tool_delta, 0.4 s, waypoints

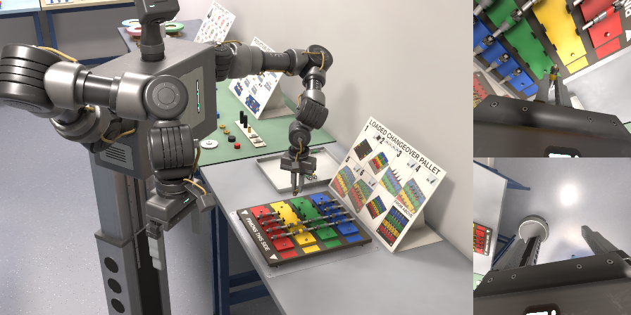R -117 645 819, 0 100 0, -52 0 -85, 110. L 193 1008 1579, 0 100 0, -90 0 43, 13. Base. Camera 1107, -1 49 87, 100 1 0

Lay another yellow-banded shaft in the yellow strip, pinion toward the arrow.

R500500500 L594483520500500585494 B500500500
